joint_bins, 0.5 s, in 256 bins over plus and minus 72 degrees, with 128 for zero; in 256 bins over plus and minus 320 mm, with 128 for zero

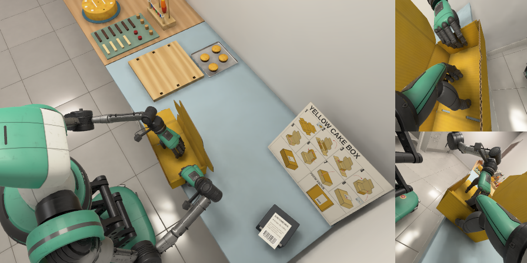R joints 35 21 -17 89 77 -97 -72, 474 -98 798, -4 22 -97, -17 96 23, 7, tips 17 40 124, 22 63 126, 4 60 125, -12 58 120, -27 57 108. L joints 31 27 -30 107 53 -76 -26, 476 65 778, 0 -2 -100, -44 90 -1, 63, tips 15 -8 124, 21 -86 126, 4 -86 125, -13 -87 121, -28 -88 109. Torso joints 209. Base. Camera 330 -482 1965, 22 43 -88, 88 -47 -1

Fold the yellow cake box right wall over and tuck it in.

138 128 112 129 111 123 142 0 128 128 128 128 128 128 128 128 128 128 128 128 128 128 128 128 128 128 128 128 128 128 175 128 128 128 128 128 128 128 128 128 128 128 128 128 128 128 128 128 128 128
